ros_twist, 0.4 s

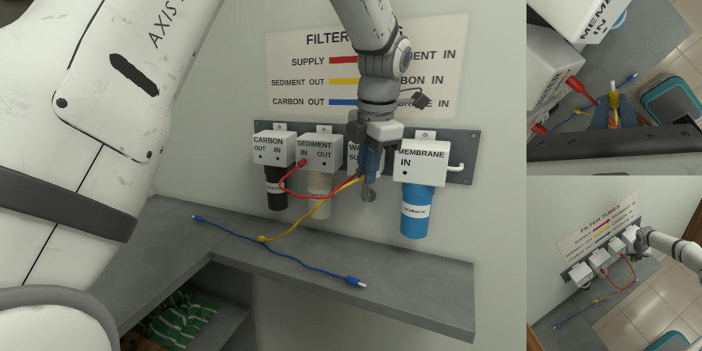R 663 11 243, 8 12 -99, -59 -80 -14, 15. Camera 59 -200 483, 74 58 -35, 60 -80 -6

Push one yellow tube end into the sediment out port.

twist: {linear: {x: -0.017, y: 0.116, z: 0.025}, angular: {x: -0.14, y: 0.05, z: 0.69}}
gripper: {position: 0.000}
